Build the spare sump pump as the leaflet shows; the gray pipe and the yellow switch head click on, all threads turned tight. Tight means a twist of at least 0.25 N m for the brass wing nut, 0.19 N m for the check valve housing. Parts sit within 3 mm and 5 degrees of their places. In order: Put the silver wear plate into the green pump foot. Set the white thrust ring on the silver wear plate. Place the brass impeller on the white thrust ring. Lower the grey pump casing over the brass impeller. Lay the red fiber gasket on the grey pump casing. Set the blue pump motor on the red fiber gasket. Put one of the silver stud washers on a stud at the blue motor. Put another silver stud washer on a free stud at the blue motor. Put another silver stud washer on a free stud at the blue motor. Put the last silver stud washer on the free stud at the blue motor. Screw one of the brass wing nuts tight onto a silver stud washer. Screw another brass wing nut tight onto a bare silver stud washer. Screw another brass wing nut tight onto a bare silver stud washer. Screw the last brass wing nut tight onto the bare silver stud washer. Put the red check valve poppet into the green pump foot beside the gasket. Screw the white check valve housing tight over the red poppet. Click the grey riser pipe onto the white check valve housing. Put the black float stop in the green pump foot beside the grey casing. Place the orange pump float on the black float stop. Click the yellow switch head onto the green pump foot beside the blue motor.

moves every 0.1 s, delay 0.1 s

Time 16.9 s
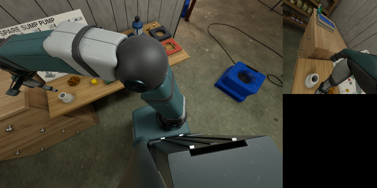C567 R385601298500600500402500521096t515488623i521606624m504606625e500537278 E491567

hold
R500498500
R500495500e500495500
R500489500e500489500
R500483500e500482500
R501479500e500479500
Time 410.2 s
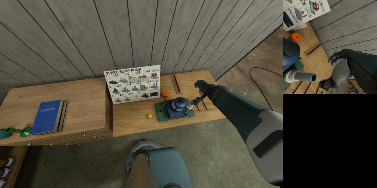C562 R595636324543590505490499599066t515506624i524587625m506587625e549538226 E583562

B430500500
B431500500
B433500500
B437500500
B443500500
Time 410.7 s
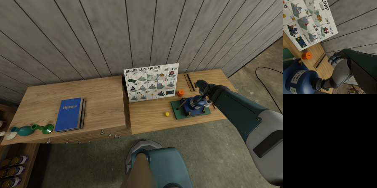C562 R596636324543590505490499599066t515506624i524587625m506587625e550538226 E583562

B451500500
B460500500
B471500501
B483500501
hold
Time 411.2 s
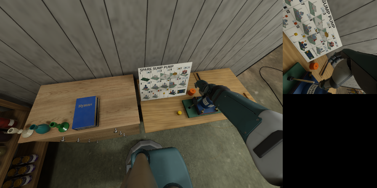C562 R596635324543590505490499599066t515506624i524587625m506587625e551537226 E583562

hold
hold
hold
hold
hold
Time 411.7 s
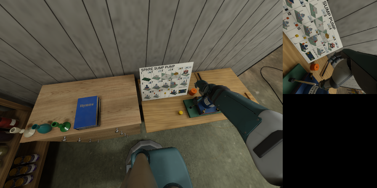C562 R596636324543590505490499599066t515506624i524587625m506587625e550538226 E583562

hold
hold
R503504504
R507510509
R512518517
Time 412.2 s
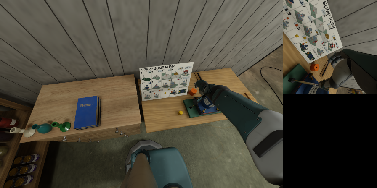C562 R596636325543590505490499599066t515506624i524587625m506587625e550538227 E583562

R516523522500501500500
R520528527
R522532530500501499500
R523534531
R522535530
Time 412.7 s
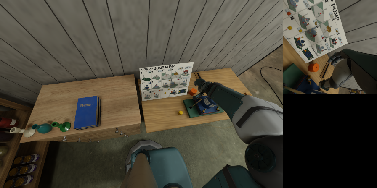C562 R604648336543590504491500600066t515506624i524587625m506587625e558548241 E583562

R521537529501500499500
R519538527501500499500
R517536524501500499500
R514533520
R510525514
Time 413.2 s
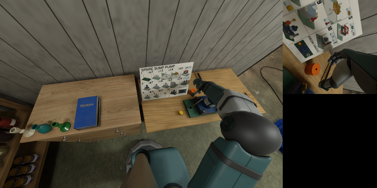C562 R615667350544590503492501600066t515506624i524587625m506587625e566567256 E583562

R506518509
R503508504
R501503501
hold
R500500500500500500500
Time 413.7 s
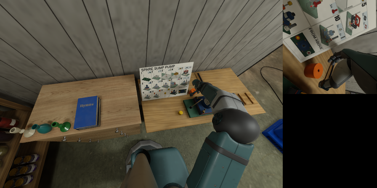C562 R618675355545589504492500600066t515506624i524587625m506587625e569575260 E583562

hold
R500501500
R499506499
R499513499
R500521500
R501524500
R500522500
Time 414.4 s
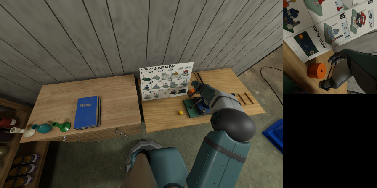C562 R618680355545589504492500600066t515506624i524587625m506587625e569578262 E583562

R500517500
R499510500
hold
hold
Rt500505500i500494500m500495500
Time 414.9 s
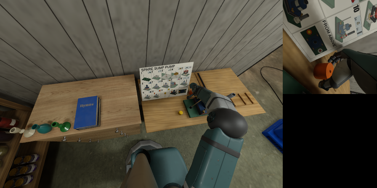C562 R618688355545589504492500600066t515506624i524587625m506587625e570583264 E583562

hold
Rt500505500i500494500m500495500
Rt500504500i500495500m500495500
Rt500504500i500495500m500495500
Rt500504500i500495500m500495500
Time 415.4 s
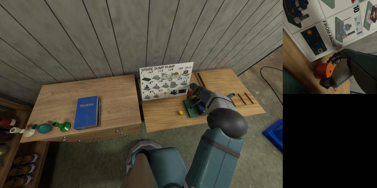C562 R618688355545589504492500600052t515512624i524579625m506580625e570583264 E583562

Rt500504500i500495500m500495500
Rt500499500i500501500m500495500
Rt500501500i499500500m501500500
Rt500507499i499497500m500498499
Rt501514498i499493499m500495498
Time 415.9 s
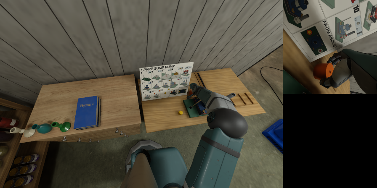C562 R618688355545589504492500600049t515513625i524577625m506576626e570583264 E583562

Rt501517498i500492499m500493498
Rm500493498
Rt501517498i499491499m500492498
hold
hold
R500492499
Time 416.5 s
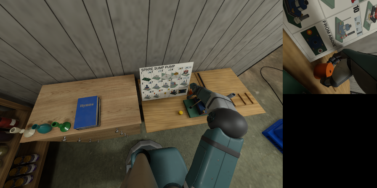C562 R618688355545589504492500600045t515515624i524576626m506575625e570583264 E583562

R500482498
R499467495
R497457490
R495449487
R495446486
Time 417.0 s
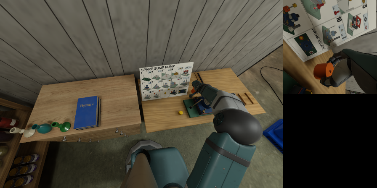C562 R617674352545589504492500600045t515515624i524576626m506575625e568574260 E583562

R495444487
R496444486
R495444486
R495445484
R492450477500501501500
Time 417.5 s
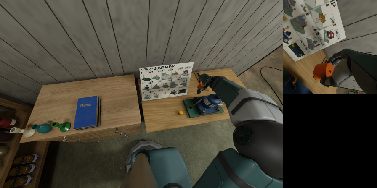C562 R614645345545589504492500600045t515515624i524576626m506575625e562555247 E583562

R489458467
R484472457500501500500
R482486451
R483498454499501500500
R486505461499501501500
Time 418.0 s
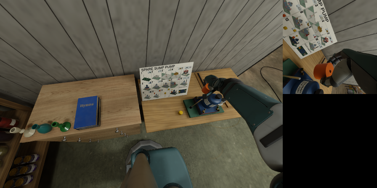C562 R607630326546589504493499600045t515515624i524576626m506575625e554540229 E583562

R491512475
R496515488
R499511496
hold
hold
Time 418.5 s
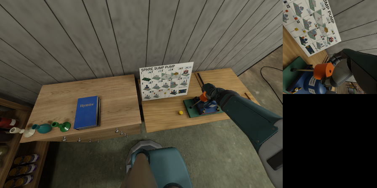C562 R603634317545589503494500600045t515515624i524576626m506575625e551536222 E583562

R500500499
hold
R501502500500502502500
R501503500500503503500
R501503501500503503500
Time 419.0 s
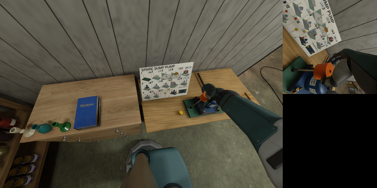C562 R603635317544590502496500600045t515515624i524576626m506575625e551536222 E583562

R501503501500503503500
R500503500
R500504500500501501500
R500504500
R500504500
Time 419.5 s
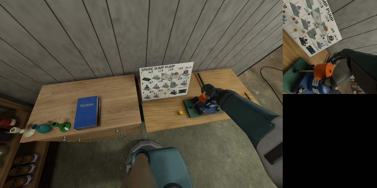C562 R603637317540591500500500600045t515515624i524576626m506575625e552537224 E583562

R500504500
R500504499
R500504499
R500505500
R500509500t502516497
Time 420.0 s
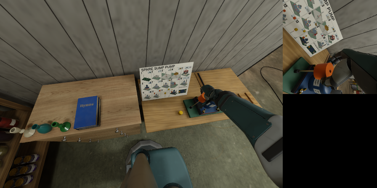C562 R603639317540591500500500600045t515515624i524576626m506575625e552538225 E583562

R500514500
R500522500
R500530500
R500534500
R500534500
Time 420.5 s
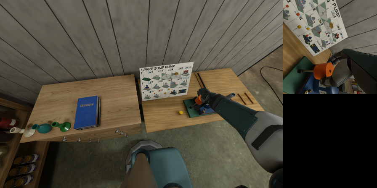C562 R603650317540592500500500600045t516515624i524576626m506575625e555540230 E583562

R500534499
R499534499
R499534500
R500532500
R500526500
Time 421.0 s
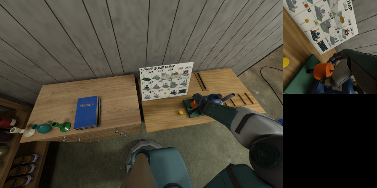C562 R603668317540591500500500600045t516515624i524576626m506575625e560548239 E583562

R500519500
R499510500
hold
hold
hold
Rt500512499i500493499m500494499
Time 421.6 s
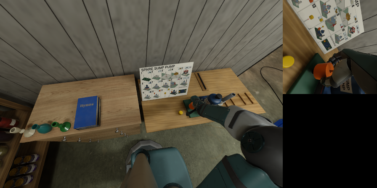C562 R603674317540591500500500600045t516515624i524576626m506575625e562552244 E583562

Rt500504500i500498500m500498500
Rt500499500i500501500m500501500
Rt500497500i500504500m500503500
Rt500496500i500505500m500505500
Rt500490500i500511500m500512500
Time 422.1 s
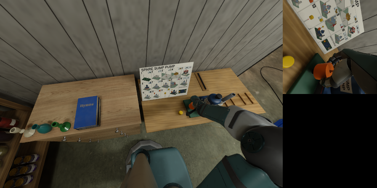C562 R603674317540591500500500600050t515512624i524578626m506578625e562552244 E583562

Rt500494500i500508500m500509500
hold
R500499499
R497492499
R494485500500499500500t500507500i500495500m500494500
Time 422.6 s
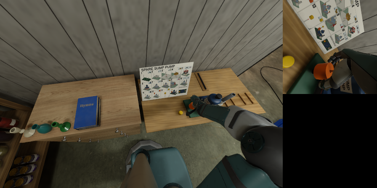C562 R603674317540591500500500600066t515506624i524587626m506587625e562552244 E583562

R492481500t500503500i499500500m500499500
R492482499500499500500t500507500i499498500m500497500
R494487499500500501500i500496500m500495500
R495492498501503503500i500491500m500495500
R492497495501506506500t500504500i500496500m500495500
